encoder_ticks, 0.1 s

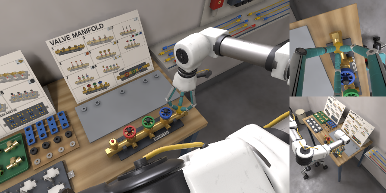R joints 19 89 -38 104 -96 71 53, 369 -471 91, 0 0 -100, -79 61 0, 11, tips 0 -12 199, 10 6 199, -11 6 199. Torso joints 511. Base. Camera 10 -193 769, 55 -20 -81, -38 -92 -3
2260,3060,1613,3230,953,2858,2655,11,0,-12,199,10,6,199,-11,6,199,511,0,0,2048

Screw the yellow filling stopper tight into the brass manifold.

2258,3060,1613,3229,954,2858,2250,11,0,-12,199,10,6,199,-10,6,199,511,0,0,2048
